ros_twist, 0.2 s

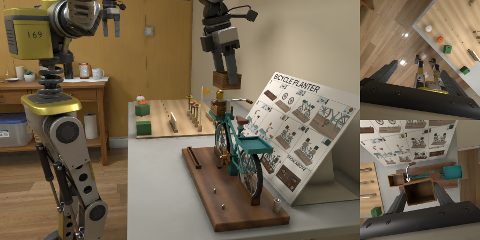R 230 -666 291, 24 -10 -97, -43 -90 -1, 65. L 354 197 381, 0 0 -100, 0 -100 0, 110. Base. Camera -334 -1144 404, 62 73 -30, 76 -65 1

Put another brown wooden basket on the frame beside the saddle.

right_twist: {linear: {x: -0.083, y: -0.212, z: -0.097}, angular: {x: 0.04, y: -0.02, z: -0.14}}
right_gripper: {position: 0.055}
left_twist: {linear: {x: 0.000, y: 0.000, z: 0.000}, angular: {x: 0.00, y: 0.00, z: 0.00}}
left_gripper: {position: 0.110}
cmd_vel: {linear: {x: 0.000, y: 0.000}, angular: {z: 0.00}}
